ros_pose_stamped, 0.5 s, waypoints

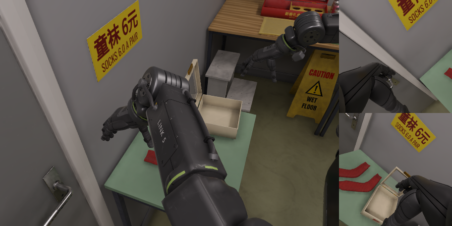R 357 -379 319, 0 0 -100, 100 0 0, 81, tips 13 -10 103, 18 89 104, 3 90 105, -11 90 102, -24 88 86. L 578 51 370, 0 0 -100, -100 0 0, 81, tips 13 10 103, 18 -89 104, 3 -90 105, -11 -90 102, -24 -88 86. Base. Camera 324 373 819, 32 -66 -68, -91 -41 -3
right_pose: {position: {x: 0.3572, y: -0.3794, z: 0.3187}, orientation: {x: -0.707, y: -0.707, z: 0.001, w: 0.000}}
right_gripper: {position: 0.0806}
right_thumb: {thumb_x: 0.0125, thumb_y: -0.0103, thumb_z: 0.1033}
right_index: {index_x: 0.0178, index_y: 0.0890, index_z: 0.1043}
right_middle: {middle_x: 0.0033, middle_y: 0.0896, middle_z: 0.1053}
right_ring: {ring_x: -0.0106, ring_y: 0.0899, ring_z: 0.1022}
right_little: {little_x: -0.0237, little_y: 0.0878, little_z: 0.0858}
left_pose: {position: {x: 0.5784, y: 0.0511, z: 0.3702}, orientation: {x: 0.707, y: -0.707, z: 0.000, w: 0.001}}
left_gripper: {position: 0.0806}
left_thumb: {thumb_x: 0.0126, thumb_y: 0.0103, thumb_z: 0.1033}
left_index: {index_x: 0.0177, index_y: -0.0890, index_z: 0.1043}
left_middle: {middle_x: 0.0033, middle_y: -0.0895, middle_z: 0.1052}
left_ring: {ring_x: -0.0105, ring_y: -0.0901, ring_z: 0.1021}
left_little: {little_x: -0.0237, little_y: -0.0879, little_z: 0.0857}
base: {forward: 0.0000, left: 0.0000, turn_left: 0.000}

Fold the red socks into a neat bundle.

right_pose: {position: {x: 0.3577, y: -0.3816, z: 0.3178}, orientation: {x: -0.707, y: -0.707, z: 0.001, w: 0.001}}
left_pose: {position: {x: 0.5788, y: 0.0487, z: 0.3701}, orientation: {x: 0.707, y: -0.707, z: -0.001, w: 0.001}}
base: {forward: 0.0054, left: 0.0278, turn_left: -0.021}
